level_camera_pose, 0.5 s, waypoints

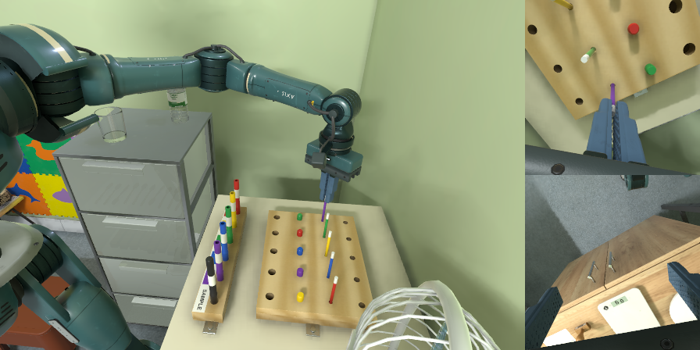R -314 171 -75, 0 100 0, 38 0 92, 110. L 153 407 549, 0 100 0, -70 0 72, 4. Base. Camera 483, 1 54 84, 100 -2 0
R422543231500600500538500592110 L538602387500600500430500572004 B500500500

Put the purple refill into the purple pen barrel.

L525583378500600500430500572000
